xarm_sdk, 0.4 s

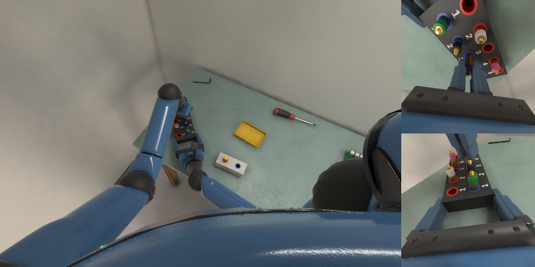R 496 -58 23, 94 0 -34, 0 -100 0, 90. L 597 -72 73, 24 -20 -95, 64 77 0, 15. Camera 93 -17 803, 47 -12 -87, -25 -97 0
right.set_servo_cartesian([496.4, -57.9, 23.4, 180.0, -70.3, 0.2])
right.set_gripper_position(812)
left.set_servo_cartesian([596.5, -71.6, 73.3, -180.0, 18.0, 140.3])
left.set_gripper_position(135)

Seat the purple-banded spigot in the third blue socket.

right.set_servo_cartesian([496.6, -57.9, 23.1, 180.0, -70.3, 0.2])
right.set_gripper_position(722)
left.set_servo_cartesian([596.6, -71.7, 56.7, -180.0, 18.1, 140.2])
left.set_gripper_position(78)
